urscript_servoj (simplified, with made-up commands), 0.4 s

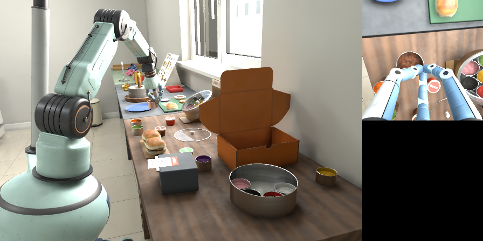R joints -45 34 77 -14 43 103, 465 460 111, 25 20 -95, 63 -78 0, 0, tips 0 -8 146, 6 3 146, -5 4 146. Torso joints 167. Base. Camera -127 -826 444, 47 83 -30, 86 -51 -5
servoj([-0.7845, 0.5996, 1.3407, -0.2370, 0.7444, 1.7929])
rq_move(255)
set_thumb([0.000, -0.008, 0.146])
set_index([0.006, 0.003, 0.146])
set_middle([-0.005, 0.004, 0.146])
set_torso([0.167])
set_base([0.000, 0.000, 0.0000])

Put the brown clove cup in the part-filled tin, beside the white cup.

servoj([-0.7681, 0.3835, 1.5393, -0.2762, 0.7708, 1.9518])
rq_move(226)
set_thumb([0.000, 0.010, 0.135])
set_index([-0.016, -0.009, 0.129])
set_middle([0.016, -0.010, 0.129])
